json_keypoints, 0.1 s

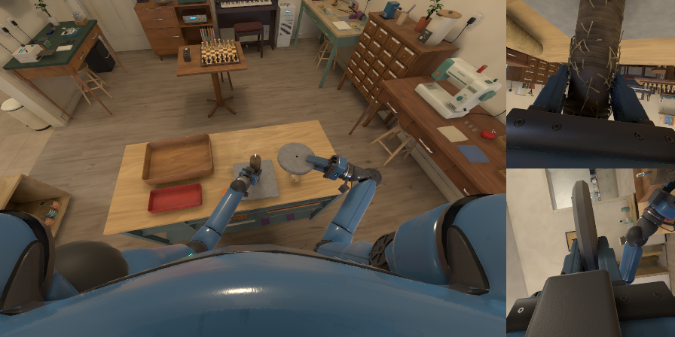R 450 -232 409, 36 93 0, 0 0 -100, 22. L 574 -29 140, 73 -36 -57, 45 90 0, 56. Base. Camera 98 -3 961, 51 -2 -86, -3 -100 0
{"right": {"points": [406.7, -343.9, 409.6, 450.2, -232.1, 430.5, 450.2, -232.1, 388.5]}, "left": {"points": [485.7, 14.5, 208.5, 590.7, 5.1, 139.6, 556.7, -63.3, 139.5]}, "base": [0.0, 0.0, 0.000]}

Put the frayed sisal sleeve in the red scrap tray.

{"right": {"points": [406.3, -343.8, 409.7, 449.7, -232.0, 420.2, 449.7, -231.9, 399.9]}, "left": {"points": [484.8, 14.7, 217.0, 587.7, 0.7, 148.2, 558.1, -58.8, 148.2]}}
